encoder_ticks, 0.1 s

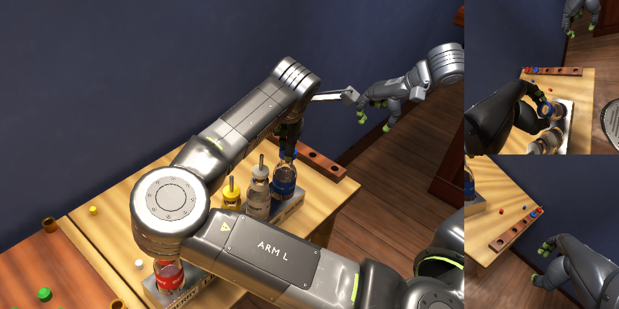R joints 110 66 -102 127 -109 62 -132, 439 -219 122, 0 0 -100, 95 31 0, 45, tips 15 17 124, 23 76 125, 6 77 126, -10 40 66, -21 39 59. L joints 110 38 -90 111 89 -73 39, 437 70 181, -14 10 -99, -78 60 17, 30, tips 15 -23 124, 24 -69 125, 6 -68 125, -10 -43 56, -22 -42 51. Torso joints 266. Base. Camera -27 530 775, 60 -41 -69, -56 -83 0
3300,2803,889,3488,802,2753,549,45,15,17,124,23,76,125,6,77,126,-10,40,66,-21,39,59,3301,2482,1023,3316,3063,1219,2487,30,15,-23,124,24,-69,125,6,-68,125,-10,-43,56,-22,-42,51,266,0,0,2048

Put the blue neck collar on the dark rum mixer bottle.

3300,2803,889,3488,802,2753,549,45,15,16,124,23,76,125,6,77,125,-10,40,66,-22,39,59,3286,2511,1025,3358,3013,1261,2512,15,16,-38,120,23,-61,124,6,-60,123,-11,-44,55,-22,-42,51,266,0,0,2048
